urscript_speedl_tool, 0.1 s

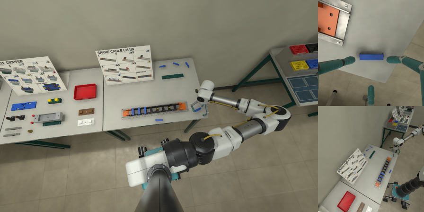R 325 1058 367, 10 98 -18, 99 -10 -2, 80, tips 0 -47 199, 40 23 199, -40 23 199. Base. Camera 1096, -1 93 36, 100 1 0

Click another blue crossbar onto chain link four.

speedl(in_tool([0.008, 0.000, 0.041, 0.00, 0.00, 0.00]), a=5)
rq_move(139)
set_thumb([0.000, 0.000, 0.000])
set_index([0.000, 0.000, 0.000])
set_middle([0.000, 0.000, 0.000])
set_base([0.000, 0.000, 0.00])
